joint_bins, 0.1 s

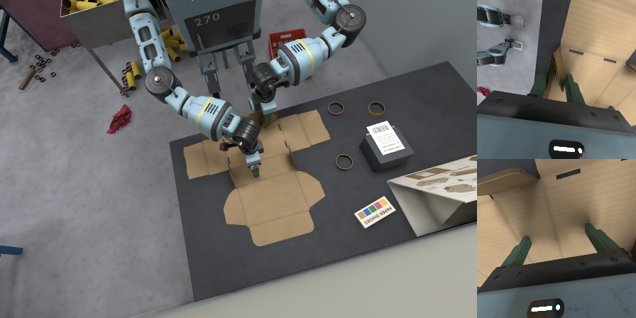R joints 94 4 -86 52 74 -81 -41, 591 -37 815, 0 0 -100, -100 0 0, 105. L joints 95 24 -89 103 73 -87 -11, 442 66 855, 1 0 -100, 100 0 1, 34. Torso joints 443. Base. Camera 985 -79 1692, -43 -1 -90, 25 96 -12

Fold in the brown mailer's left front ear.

128 128 128 128 128 128 128 245 130 129 127 130 130 128 129 102 128 128 128 128
